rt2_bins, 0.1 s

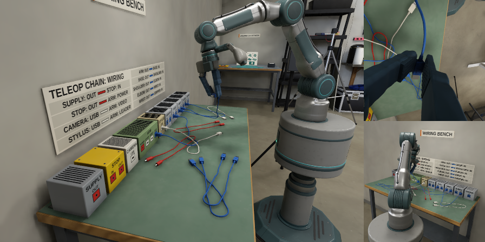R 395 443 1043, -27 2 -96, -96 3 27, 15. Base. Camera 91 1285 1239, 46 -82 -34, -87 -49 0

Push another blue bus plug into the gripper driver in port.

0 140 109 130 129 127 115 255 128 128 128
